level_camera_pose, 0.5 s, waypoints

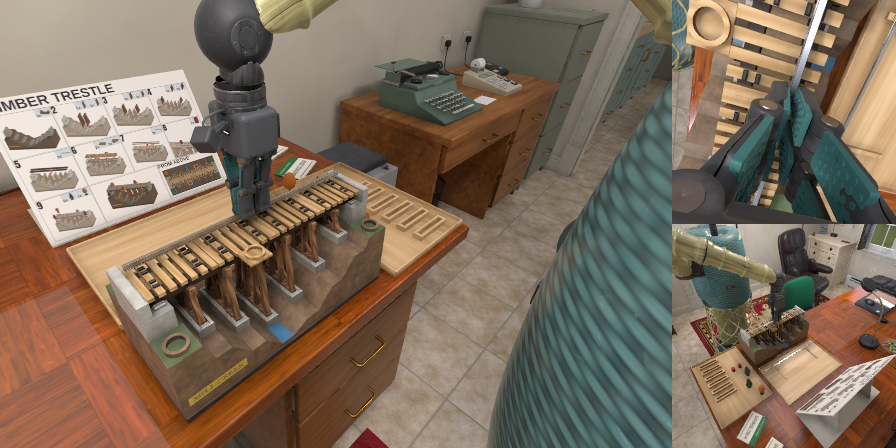R -114 309 483, 0 100 0, -72 0 69, 4. Base. Camera 525, 3 58 81, 100 -4 0
R472577371500600500428500569004 B500500500

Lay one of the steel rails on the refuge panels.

R472580371499600501428499569000
